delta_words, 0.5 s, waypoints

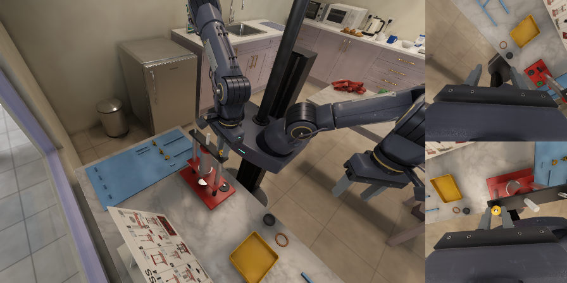R 77 463 437, 0 100 0, -54 0 84, 22. L 392 397 254, 0 100 0, -99 0 12, 63. Base. Camera 762, 7 70 72, 100 -9 0

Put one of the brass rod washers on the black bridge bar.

R down 9 tipaway 0 close 3 L right 0 B500500500
